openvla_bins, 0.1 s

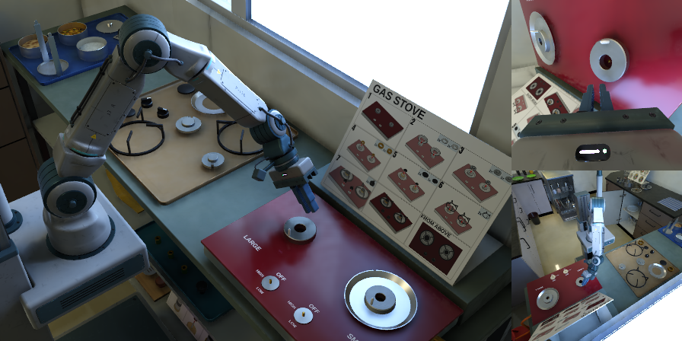R 134 89 1409, 47 85 22, -62 14 78, 10. Base. Camera 1114, 0 -75 -66

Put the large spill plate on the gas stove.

118 117 141 129 117 121 24 128 128 128
